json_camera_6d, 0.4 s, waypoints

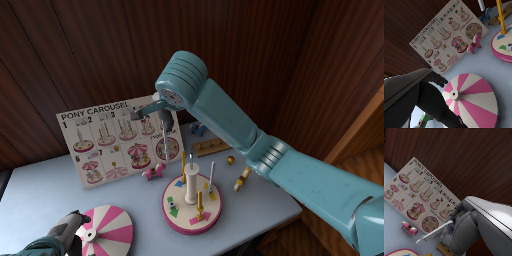R -74 -7 493, -3 71 71, -36 -67 65, 0, tips 18 35 106, 19 54 108, 6 44 63. L -273 291 450, 0 75 66, 37 61 -70, 96, tips 15 12 123, 21 -106 124, 4 -106 125. Base. Head -22 41. Camera 638, 0 -75 -66
{"right": {"position": [-0.074, -0.007, 0.493], "rotation": [-0.931, 0.239, -0.275, -0.363, -0.667, 0.650], "gripper": 0.000, "thumb": [0.018, 0.035, 0.106], "index": [0.019, 0.054, 0.108], "middle": [0.006, 0.044, 0.063]}, "left": {"position": [-0.273, 0.291, 0.450], "rotation": [0.928, -0.247, 0.280, 0.373, 0.613, -0.697], "gripper": 0.096, "thumb": [0.015, 0.012, 0.123], "index": [0.021, -0.106, 0.124], "middle": [0.004, -0.106, 0.125]}, "base": [0.000, 0.000, 0.000], "head": [-0.382, 0.722]}

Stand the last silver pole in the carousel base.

{"right": {"position": [-0.068, 0.105, 0.479], "rotation": [-0.946, 0.216, -0.243, -0.325, -0.676, 0.661], "gripper": 0.000, "thumb": [0.018, 0.039, 0.103], "index": [0.020, 0.049, 0.105], "middle": [0.006, 0.044, 0.063]}, "left": {"position": [-0.273, 0.291, 0.450], "rotation": [0.928, -0.247, 0.281, 0.374, 0.613, -0.696], "gripper": 0.096, "thumb": [0.015, 0.012, 0.123], "index": [0.021, -0.106, 0.124], "middle": [0.004, -0.106, 0.125]}, "base": [0.000, 0.000, 0.000], "head": [-0.381, 0.723]}
